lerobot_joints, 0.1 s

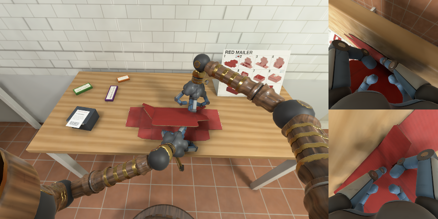R joints 22 72 -83 76 83 -96 -134, 719 -38 55, -20 6 -98, -97 -13 19, 14, tips 0 1 178, 35 0 132, 0 34 132, -34 0 132. L joints 75 32 -129 134 -12 -73 46, 542 -11 15, 75 -30 -59, -55 22 -80, 14, tips 0 -1 178, 34 0 132, 0 -34 132, -34 0 132. Torso joints 267. Base. Camera 110 14 728, 65 11 -76, 17 -99 0
{"right_j1.pos": 21.7, "right_j2.pos": 72.3, "right_j3.pos": -83.4, "right_j4.pos": 75.9, "right_j5.pos": 82.5, "right_j6.pos": -95.7, "right_j7.pos": -133.6, "right_grip.pos": 7, "right_thumb_x.pos": 0.0, "right_thumb_y.pos": 0.9, "right_thumb_z.pos": 178.4, "right_index_x.pos": 34.5, "right_index_y.pos": -0.1, "right_index_z.pos": 132.3, "right_middle_x.pos": 0.2, "right_middle_y.pos": 34.4, "right_middle_z.pos": 132.0, "right_ring_x.pos": -34.2, "right_ring_y.pos": 0.1, "right_ring_z.pos": 132.2, "left_j1.pos": 74.5, "left_j2.pos": 31.5, "left_j3.pos": -128.8, "left_j4.pos": 134.3, "left_j5.pos": -12.3, "left_j6.pos": -72.8, "left_j7.pos": 45.8, "left_grip.pos": 7, "left_thumb_x.pos": 0.0, "left_thumb_y.pos": -1.1, "left_thumb_z.pos": 178.2, "left_index_x.pos": 34.5, "left_index_y.pos": -0.5, "left_index_z.pos": 131.7, "left_middle_x.pos": 0.4, "left_middle_y.pos": -34.2, "left_middle_z.pos": 132.5, "left_ring_x.pos": -34.5, "left_ring_y.pos": -0.3, "left_ring_z.pos": 132.2, "t1.pos": 266.6, "forward.pos": 0.0, "left.pos": 0.0, "turn_left.pos": 0.0}

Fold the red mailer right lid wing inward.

{"right_j1.pos": 21.7, "right_j2.pos": 71.6, "right_j3.pos": -83.9, "right_j4.pos": 75.5, "right_j5.pos": 82.6, "right_j6.pos": -95.7, "right_j7.pos": -133.6, "right_grip.pos": 9, "right_thumb_x.pos": 0.0, "right_thumb_y.pos": -2.3, "right_thumb_z.pos": 180.2, "right_index_x.pos": 34.6, "right_index_y.pos": 0.0, "right_index_z.pos": 132.2, "right_middle_x.pos": 0.1, "right_middle_y.pos": 33.9, "right_middle_z.pos": 132.2, "right_ring_x.pos": -34.3, "right_ring_y.pos": 0.0, "right_ring_z.pos": 132.3, "left_j1.pos": 74.5, "left_j2.pos": 31.5, "left_j3.pos": -128.6, "left_j4.pos": 133.4, "left_j5.pos": -12.0, "left_j6.pos": -72.6, "left_j7.pos": 45.8, "left_grip.pos": 21, "left_thumb_x.pos": 0.0, "left_thumb_y.pos": 27.6, "left_thumb_z.pos": 189.3, "left_index_x.pos": 34.8, "left_index_y.pos": -0.5, "left_index_z.pos": 132.0, "left_middle_x.pos": 0.5, "left_middle_y.pos": -34.2, "left_middle_z.pos": 132.5, "left_ring_x.pos": -34.4, "left_ring_y.pos": -0.3, "left_ring_z.pos": 132.0, "t1.pos": 265.2, "forward.pos": 0.1, "left.pos": -0.2, "turn_left.pos": 0.0}
